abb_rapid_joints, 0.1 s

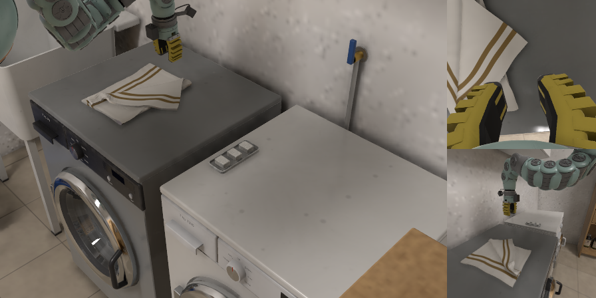R joints 10 9 -29 24 -57 -39 -14, 616 70 201, 7 4 -100, -1 -100 -4, 32. Torso joints 802. Camera -248 -1064 958, 54 57 -62, 72 -69 -1
MoveAbsJ [9.9,8.8,-28.8,24.1,-57.0,-38.7,-14.0], vmax, fine, tool0;
g_MoveTo 32.1;
Set_torso [802.4];

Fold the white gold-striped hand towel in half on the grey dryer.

MoveAbsJ [10.2,8.7,-28.7,23.9,-56.7,-38.5,-13.8], vmax, fine, tool0;
g_MoveTo 30.6;
